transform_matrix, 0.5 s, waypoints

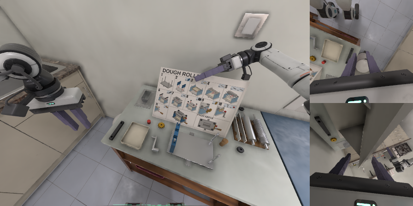R 608 -214 243, 2 87 -50, -81 30 50, 78. L 371 290 176, 0 0 -100, -20 98 0, 34. Base. Head 0 46. Camera 151 0 533, 70 0 -72, 0 -100 0
right matrix: -0.582 -0.813 0.017 0.608 -0.396 0.301 0.868 -0.214 -0.711 0.498 -0.497 0.243; gripper: 0.078
left matrix: -0.980 -0.201 0.000 0.371 -0.201 0.980 -0.002 0.290 0.000 -0.002 -1.000 0.176; gripper: 0.034
base: 0.000 0.000 0.000
head: -0.001 0.800

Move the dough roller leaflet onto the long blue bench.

right matrix: -0.575 -0.818 0.011 0.608 -0.401 0.293 0.868 -0.215 -0.713 0.495 -0.497 0.244; gripper: 0.034
left matrix: -0.980 -0.201 0.000 0.370 -0.201 0.980 0.000 0.291 0.000 0.000 -1.000 0.176
base: 0.000 0.000 0.001
head: -0.003 0.800
